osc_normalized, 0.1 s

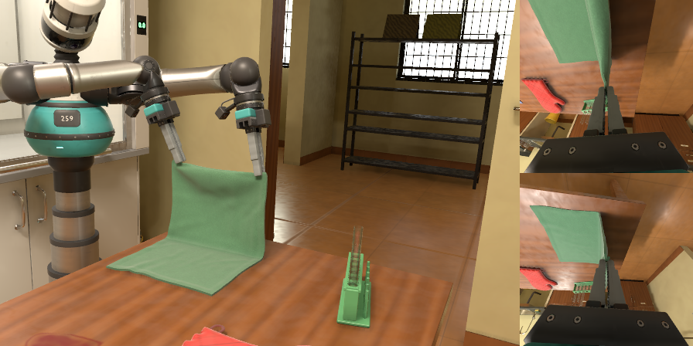R 301 272 1044, 26 33 -91, -73 68 4, 3. L 451 432 1041, 31 10 -94, -69 71 -15, 4. Camera 1466 118 1274, -93 29 -22, 29 96 4

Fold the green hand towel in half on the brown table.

[0.084, -0.083, -0.086, -0.025, 0.020, -0.022, 0.94, 0.067, -0.077, -0.081, -0.002, -0.022, 0.001, 0.97]
